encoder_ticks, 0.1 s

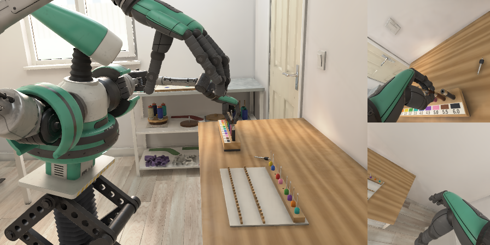R joints 8 121 31 90 114 -79 16, 481 -389 434, 0 0 -100, 100 0 0, 96, tips 15 -12 123, 21 106 124, 4 106 125, -13 107 122, -28 104 102. L joints 114 100 -105 120 48 -67 59, 466 492 122, 7 12 -99, -84 -52 -13, 3, tips 15 -38 124, 24 -55 125, 6 -55 124, -10 -43 56, -22 -42 51. Torso joints 201. Base. Camera 603 -880 522, -24 93 -28, 97 24 -5
2142,3424,2404,3071,3345,1149,2225,96,15,-12,123,21,106,124,4,106,125,-13,107,122,-28,104,102,3351,3190,851,3416,2597,1281,2716,3,15,-38,124,24,-55,125,6,-55,124,-10,-43,56,-22,-42,51,201,0,0,2048

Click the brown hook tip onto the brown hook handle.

2141,3427,2406,3070,3347,1149,2227,96,15,-12,123,21,106,124,4,106,125,-13,107,122,-28,104,102,3350,3191,855,3383,2665,1297,2684,0,17,-52,118,22,-45,121,6,-49,121,-10,-44,56,-21,-41,51,200,0,0,2048
